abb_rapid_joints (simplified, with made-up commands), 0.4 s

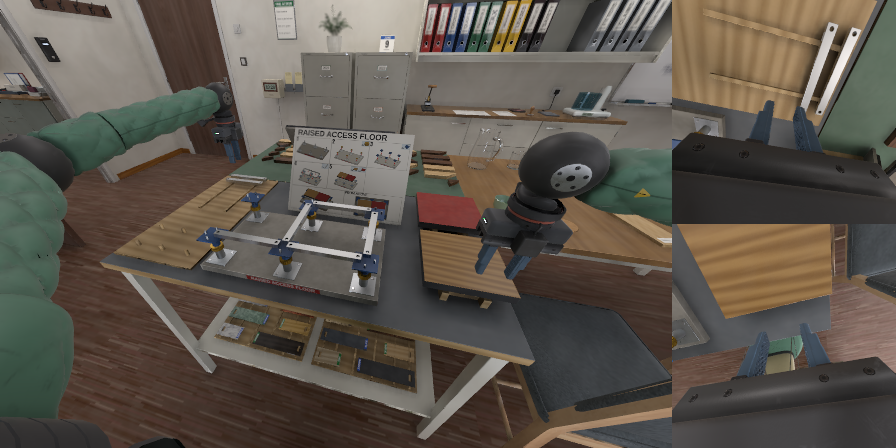R joints 101 62 -87 139 -77 94 -100, 499 -220 123, 0 0 -100, -3 -100 0, 42. L joints 101 55 -95 69 95 -96 -78, 902 586 133, -1 0 -100, 100 -3 -1, 27. Torso joints 519. Base. Camera 147 20 452, 78 17 -60, 21 -98 0
T_ROB_R: MoveAbsJ [101.3,61.6,-86.6,139.3,-76.9,94.3,-99.7], v10, fine, tool0;
T_ROB_R: g_MoveTo 41.9;
T_ROB_L: MoveAbsJ [101.3,55.1,-95.0,68.7,94.6,-96.5,-78.4], v10, fine, tool0;
T_ROB_L: g_MoveTo 27.1;
Set_torso [518.6];
Set_base [0.0,0.0,0.0];

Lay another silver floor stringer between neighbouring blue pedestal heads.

T_ROB_R: MoveAbsJ [101.3,61.6,-86.6,139.4,-76.9,94.3,-99.6], v10, fine, tool0;
T_ROB_L: MoveAbsJ [96.1,49.5,-94.2,55.1,92.6,-92.4,-86.4], v300, fine, tool0;
